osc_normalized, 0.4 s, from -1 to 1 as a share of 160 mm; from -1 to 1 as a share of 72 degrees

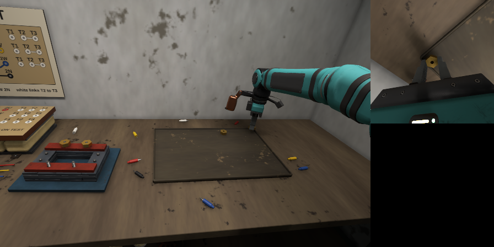R 872 151 39, 0 0 -100, -97 23 0, 27. Camera 53 405 465, 87 6 -48, 11 -99 7

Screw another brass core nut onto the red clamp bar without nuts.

[-0.191, 0.292, 0.355, -0.002, -0.004, 0.132, 0.98]
